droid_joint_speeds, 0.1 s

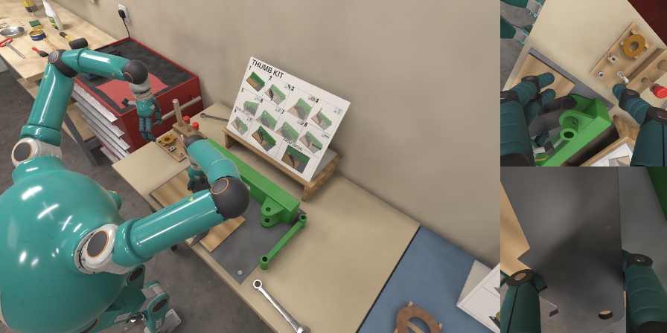R joints 136 67 -105 120 109 -72 109, 426 -147 50, 0 -2 -100, 81 -58 1, 14, tips 0 -17 142, 12 10 143, -12 17 143. L joints 141 64 -85 107 -58 93 107, 424 106 204, 0 0 -100, 83 56 0, 74, tips 0 46 146, 12 -45 147, -12 -45 147. Torso joints 407. Base. Camera 81 -682 900, 49 44 -75, 67 -74 0

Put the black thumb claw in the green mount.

[-0.07, -0.13, 0.03, -0.21, 0.01, -0.02, -0.08, 1.00, 0.000, 0.000, 0.000, 0.000, 0.000, 0.000, 0.000, 0.000, 0.000, -0.01, 0.00, 0.00, 0.00, 0.00, -0.01, 0.00, 0.41, 0.000, 0.000, 0.000, 0.000, 0.000, 0.000, 0.000, 0.000, 0.000, 0.003, 0.000, 0.000, 0.00]
